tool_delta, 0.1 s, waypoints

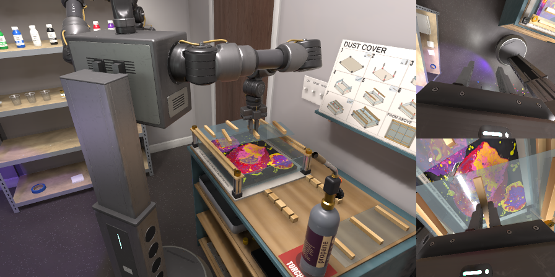R 192 567 1097, 4 100 0, 97 -4 23, 13. L -354 285 1396, 0 100 0, 45 0 -89, 50. Base. Camera 1588, -2 48 88, 100 3 0

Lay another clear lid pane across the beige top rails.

R523490503500501487494 L500501500500501500500 B500500499
